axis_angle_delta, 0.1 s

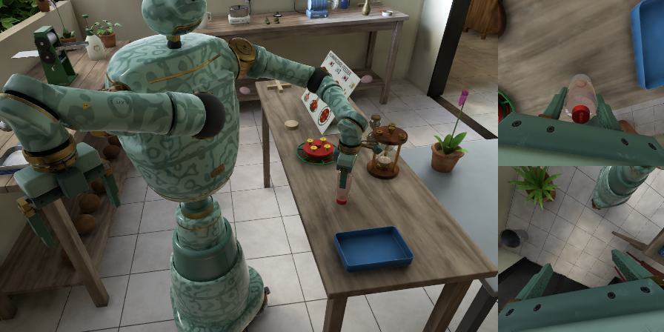R 307 -453 446, 0 0 -100, 0 100 0, 110. L 441 304 117, 0 0 -100, 26 -97 0, 51. Base. Camera 813 -573 845, -55 60 -58, 76 65 -5

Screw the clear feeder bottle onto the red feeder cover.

right position: 0.0 0.0 0.0
left position: -2.0 1.8 3.1; rotation: 0.00 0.00 1.00 6.0; gripper: 4.5
